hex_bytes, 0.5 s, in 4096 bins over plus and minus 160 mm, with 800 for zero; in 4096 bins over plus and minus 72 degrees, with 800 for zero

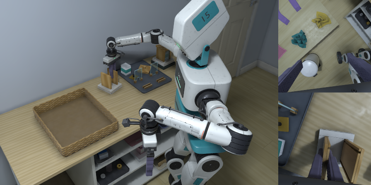R -168 1111 1661, 0 100 0, -59 0 -81, 11. L 47 904 749, 0 100 0, -8 0 100, 128. Base. Camera 1196, 1 60 80, 100 -2 0

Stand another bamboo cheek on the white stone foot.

80180067D800800800CB0800800800800800800000800800800
